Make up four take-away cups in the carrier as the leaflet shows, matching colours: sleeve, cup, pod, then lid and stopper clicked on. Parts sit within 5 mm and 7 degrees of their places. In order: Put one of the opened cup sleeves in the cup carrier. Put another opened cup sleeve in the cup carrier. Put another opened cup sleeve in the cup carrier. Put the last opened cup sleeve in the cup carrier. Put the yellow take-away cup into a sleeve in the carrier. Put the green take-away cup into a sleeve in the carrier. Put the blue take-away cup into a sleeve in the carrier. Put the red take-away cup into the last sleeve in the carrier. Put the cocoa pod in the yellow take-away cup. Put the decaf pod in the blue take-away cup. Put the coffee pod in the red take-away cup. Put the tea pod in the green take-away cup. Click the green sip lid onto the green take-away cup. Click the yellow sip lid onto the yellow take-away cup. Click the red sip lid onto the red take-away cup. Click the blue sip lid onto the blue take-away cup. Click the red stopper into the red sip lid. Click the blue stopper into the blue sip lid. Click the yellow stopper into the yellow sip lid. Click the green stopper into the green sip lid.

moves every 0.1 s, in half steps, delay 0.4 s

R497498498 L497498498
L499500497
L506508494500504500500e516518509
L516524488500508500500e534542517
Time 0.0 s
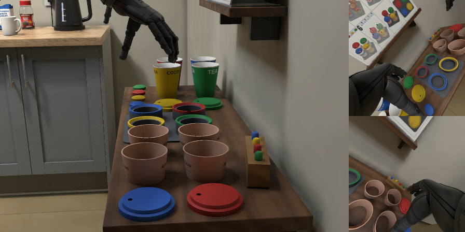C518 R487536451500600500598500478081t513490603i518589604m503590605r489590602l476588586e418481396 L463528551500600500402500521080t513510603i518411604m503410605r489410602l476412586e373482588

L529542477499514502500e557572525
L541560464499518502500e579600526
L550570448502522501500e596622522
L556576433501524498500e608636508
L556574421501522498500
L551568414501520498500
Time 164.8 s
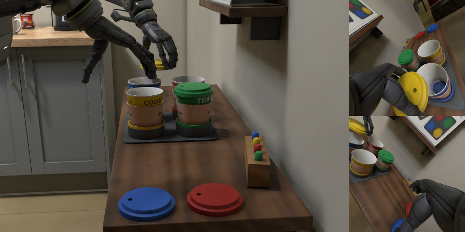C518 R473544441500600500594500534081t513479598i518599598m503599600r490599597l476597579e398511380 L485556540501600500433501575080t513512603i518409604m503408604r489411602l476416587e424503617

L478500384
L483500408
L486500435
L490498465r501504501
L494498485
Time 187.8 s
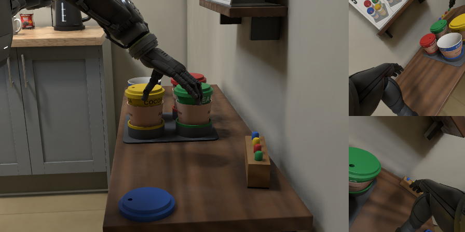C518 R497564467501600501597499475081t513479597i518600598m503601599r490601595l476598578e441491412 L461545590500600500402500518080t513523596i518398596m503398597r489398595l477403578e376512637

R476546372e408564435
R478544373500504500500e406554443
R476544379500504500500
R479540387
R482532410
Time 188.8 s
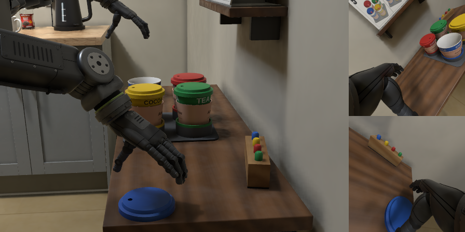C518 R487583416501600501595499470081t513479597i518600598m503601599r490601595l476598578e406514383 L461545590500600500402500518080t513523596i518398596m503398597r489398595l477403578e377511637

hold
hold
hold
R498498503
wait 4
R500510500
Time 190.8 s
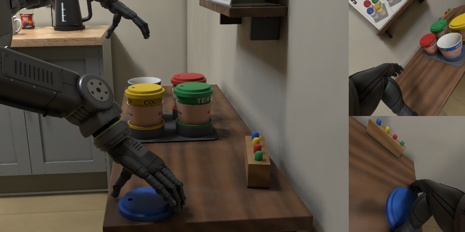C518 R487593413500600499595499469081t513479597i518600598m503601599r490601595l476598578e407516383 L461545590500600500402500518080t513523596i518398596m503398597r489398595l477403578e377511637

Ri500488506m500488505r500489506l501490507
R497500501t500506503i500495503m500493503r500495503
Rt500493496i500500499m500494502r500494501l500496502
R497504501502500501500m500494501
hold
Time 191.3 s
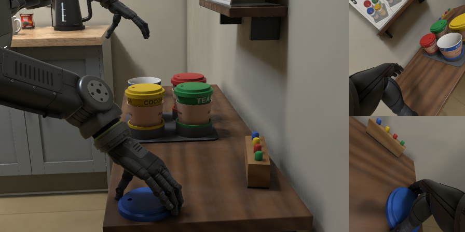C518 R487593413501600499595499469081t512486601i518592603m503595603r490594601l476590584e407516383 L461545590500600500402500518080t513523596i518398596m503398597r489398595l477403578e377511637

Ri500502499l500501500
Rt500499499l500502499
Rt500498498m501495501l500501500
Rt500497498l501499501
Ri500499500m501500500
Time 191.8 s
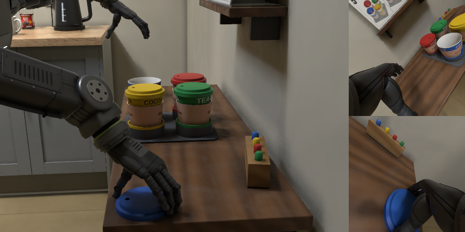C518 R487593414502600499595498469081t512480598i517589604m503593604r490586602l476585587e407516383 L461545590500600500402500518080t513523596i518398596m503398597r489398595l477403578e377511637

Rt500502501i500497501m501498500
Rt500507504i500495502m501497501
Ri500496501
hold
Rt500501500i500497501r500498500l499500500
Rm500496501
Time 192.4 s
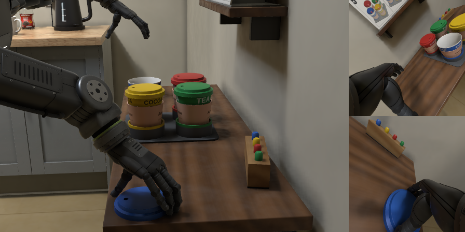C518 R487593413502600500595498469081t512477596i517586605m503593603r490586602l477584588e407516383 L461545590500600500402500518080t513523596i518398596m503398597r489398595l477403578e377511637

hold
hold
R497502501
R497500501
Rt501502501
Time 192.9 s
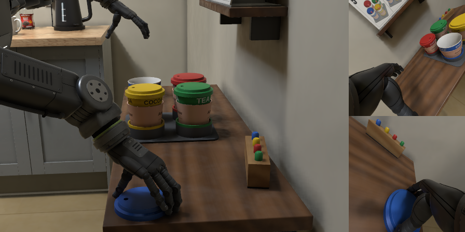C518 R487593414501600500595498469081t512480598i517586605m503593604r490585602l477583589e407516383 L461545590500600500402500518080t513523596i518398596m503398597r489398595l477403578e377511637

R498500499m501497501
hold
Rt500502501
Rm500499500
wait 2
Rt500501500i500499500l500501500
Rt501500500i500499500m500500501l500500501
Rt500499500i500501500m500501500r500501500l500501500
Rt500498499i500503499m500502499r500502500l500501499
Rr500503500l500502499
Rm500502499r500502500
Rt500501500i500503499l501500500
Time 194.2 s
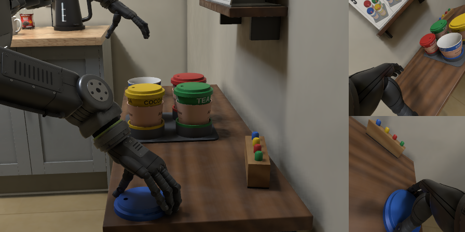C518 R487592413501600500595499469081t513480597i517584606m503591604r490584602l476583588e407516383 L461545590500600500402500518080t513523596i518398596m503398597r489398595l477403578e377511637

Rt500502502l500499500
Rt500504503i500503499l499500500
Rt500504502i500503499l500501500
Rt500503501l500499501
Rl501500500
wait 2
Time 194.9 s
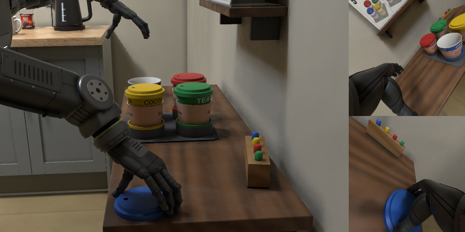C518 R487593413501600500595499469081t513480598i517587605m503594603r490587602l476584588e407516383 L461545590500600500402500518080t513523596i518398596m503398597r489398595l477403578e377511637

R497490501l500501500
R497478501i500499500
R497464501
R497454501t500498499i500505497m500506496r500506498l499504498
R497456501t500497499i500511494m500507496r500511495l500506496
R498464499i500511494l500510493
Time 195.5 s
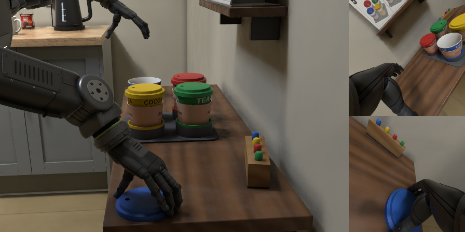C518 R487592413501600500595499469081t513483598i517589604m503594603r490587602l477584588e407516383 L461545590500600500402500518080t513523596i518398596m503398597r489398595l477403578e377511637

R498478499r500509495
Rt500498499
hold
Rl500503497
Rl500503497
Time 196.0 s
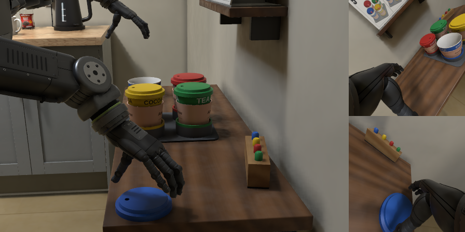C518 R487585414501600500595499469081t513481598i517597600m503600599r490596599l477589585e404516382 L461545590500600500402500518080t513523596i518398596m503398597r489398595l477403578e377511637

hold
hold
R500500500
hold
hold
R497500501l499503497
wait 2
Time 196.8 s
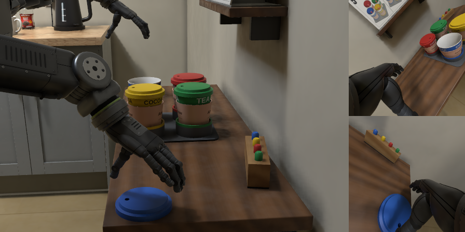C518 R487583413501600500595499469081t513479597i517600598m503601599r490601596l477595581e403515382 L461545590500600500402500518080t513523596i518398596m503398597r489398595l477403578e377511637

hold
R494510499
R491522500
R488536500
R493542501
R496540500
R497532501
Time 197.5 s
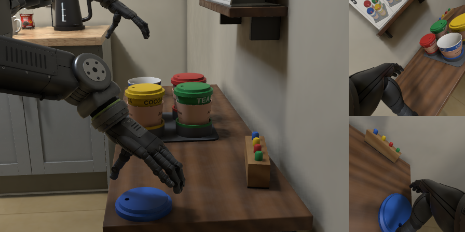C518 R486584413501600500595499469081t513479597i517600598m503601599r490601596l477595580e403515382 L461545590500600500402500518080t513523596i518398596m503398597r489398595l477403578e377511637

R497520501
hold
hold
R498498499t500502501i500496502m500497502r500497502l499493505
Rt500508505i500491506m500491506r500491505l500489508
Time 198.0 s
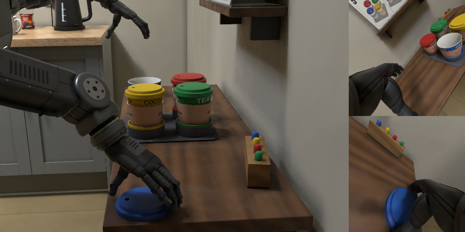C518 R486592414501600500595499469081t513479597i517600598m503601599r490601596l477596580e405517382 L461545590500600500402500518080t513523596i518398596m503398597r489398595l477403578e377511637

Rt500511507i500488507m500487506r500487506
Ri500488505m500487504r500488505
Rt500506503i500492503m500492502r500496502
Rt500502500i500499500m500494501r500498501
Ri500501500
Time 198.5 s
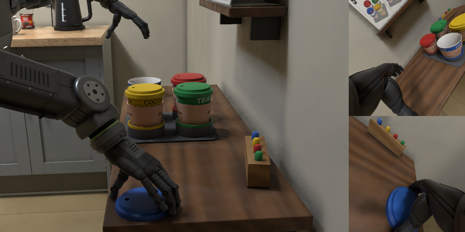C518 R485593413501600500595499469081t513483600i517595601m503597602r490596599l477587586e405517382 L461545590500600500402500518080t513523596i518398596m503398597r489398595l477403578e377511637

Rt500506502i500499500m501500500r500499500
Rt500511504i500495502m500499501
Rt499515505i500492503m500497501r500498501
Rt499514504m500496501r500497501
hold
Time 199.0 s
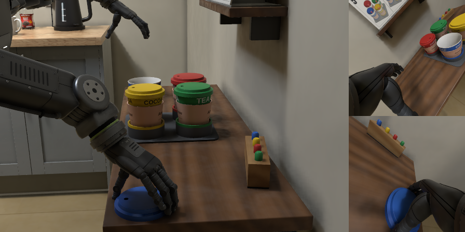C518 R486593414501600500595499469081t513486601i518591603m503592604r490589602l477585587e405517382 L461545590500600500402500518080t513523596i518398596m503398597r489398595l477403578e377511637

Rt499512503r500498501
hold
hold
R498492499
R498476503
R497456517
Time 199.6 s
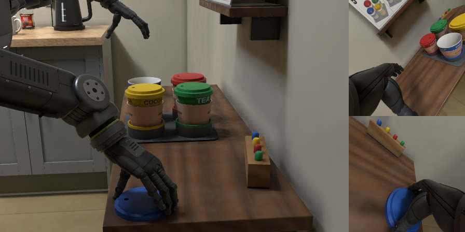C518 R485592414501600500595499469081t513487602i518590604m503592604r489589602l477585587e405517382 L461545590500600500402500518080t513523596i518398596m503398597r489398595l477403578e377511637

R496440536500502500500
R493432565
R493430590
R493432611500502500500t501513504i499494502r501499500
R491436621
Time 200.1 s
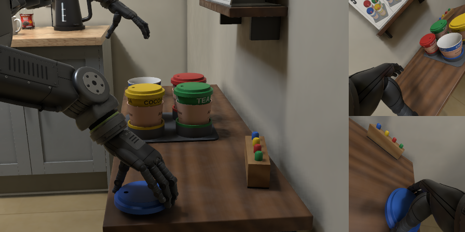C518 R485588415501600500595499469081t512487602i518590604m503592604r489589602l477585587e404516382 L461545590500600500402500518080t513523596i518398596m503398597r489398595l477403578e377511637

R490440628500502500500e589466546
R489442629e597452557
R491442630500502500500e603432574
R490444632e602414592
R491446630500502500500e594398606
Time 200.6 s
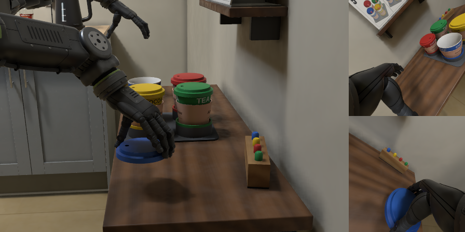C518 R484574435501600500594499467081t513487602i518590604m503592604r490589602l477585587e412513385 L461545590500600500402500518080t513523596i518398596m503398597r489398595l477403578e377511637

R489448629500502500500e582388624
R488452631500504500500e568386639
R490458632t499512504r500498501e552386653
R490468637e536396665
R490480637502502501500e521408675
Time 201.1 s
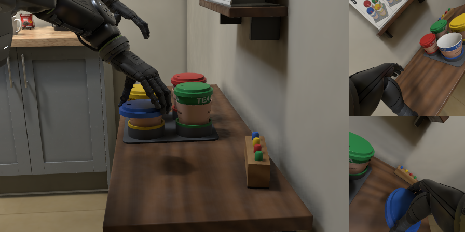C518 R483563463502600499594498466081t513487602i518590604m503592604r490590602l477585587e433499400 L461545590500600500402500518080t513523596i518398596m503398597r489398595l477403578e377511637

R489490638502504501500e512436670
R490496639e514470655
R490500639e515502640
R490502637e516522626
R490504632500502500500e514536614
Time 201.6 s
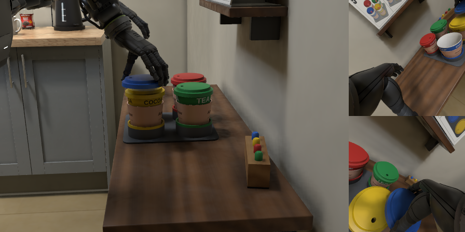C518 R481556492501600499593499464081t513487602i518590604m503592604r490589603l477585587e444476433 L461545590500600500402500518080t513523596i518398596m503398597r489398595l477403578e377512637

R489504622e516550598
R491502598e516554573
R494502572503500499500e510540552
R496500539
hold
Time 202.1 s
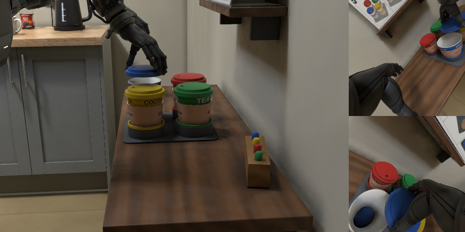C518 R480556521501600499592499461081t513487602i518590604m503592604r490589603l477585587e447474463 L461545590500600500402500518080t513523596i518398596m503398597r489398595l477403578e377511637

hold
hold
hold
hold
hold
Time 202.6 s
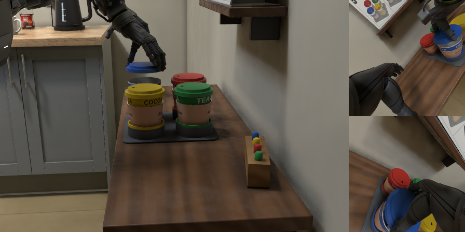C518 R479556534501600499592499461081t513487602i518590604m503592604r490589603l477585587e449481474 L461545590500600500402500518080t513523596i518398596m503398597r489398595l477403578e377511637

R498500495
hold
Rt500512503i499493502r500499500
R500498496
R499498497
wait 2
R497510496
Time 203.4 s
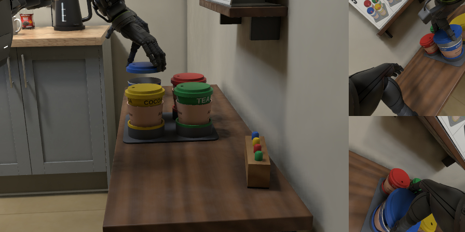C518 R479557533501600500592499461081t513487602i518590604m503592604r490589603l477585587e449481474 L461545590500600500402500518080t513523596i518398596m503398597r489398595l477403578e377511637

R496520495
R496532495e511526501
R497536496e512532502
R497534496e512532502
R499528497e510524503
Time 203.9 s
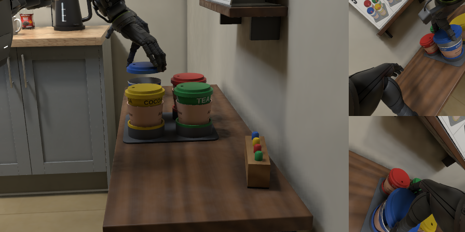C518 R479557533501600499592499461081t513487602i517590604m503592604r490590602l477585587e449482474 L461545590500600500402500518080t513523596i518398596m503398597r489398595l477403578e377511637

R497520496
R497514498
R497508498
hold
hold
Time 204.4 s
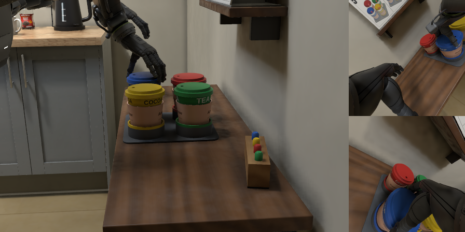C518 R479564533501600499592499461081t513487602i517590604m503592604r490590602l477585587e451487474 L461545590500600500402500518080t513523596i518398596m503398597r489398595l477403578e377511637

hold
R499506497t499518504i500488503m501494501r500498500
R499510497t499527505i500483504m501492501r500497501
R499514497t500528505r500496501
R497520496
R499522497
R499518497t500531504i499486503
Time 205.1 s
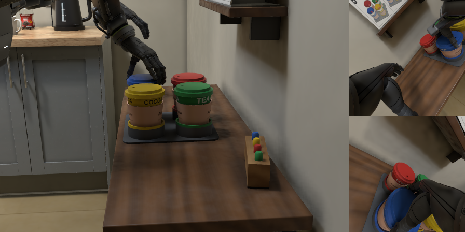C518 R479566533501600500592499461081t513487602i518590604m503591604r490589602l477585587e452488474 L461545590500600500402500518080t513523596i518398596m503398597r489398595l477403578e377511637

R499510497
R499502497
R499492497
R497484496
R497476496
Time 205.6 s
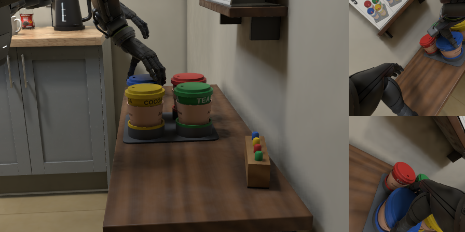C518 R479566533501600500592499461081t513487602i518590604m503591604r489589602l477585587e452489474 L460545590501600500402500518080t513523596i518398596m503398597r489398595l477403578e377511637

R497472496
R498476495
R500482496
hold
R499494497
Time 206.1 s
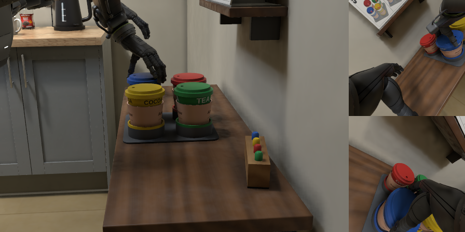C518 R479564533501600500592499461081t513488603i518590604m503591604r489589602l477585587e452487474 L461545590500600500402500518080t513523596i518398596m503398597r489398595l477403578e377511637

hold
hold
hold
R497510501
R496520503501498498500
R497528501
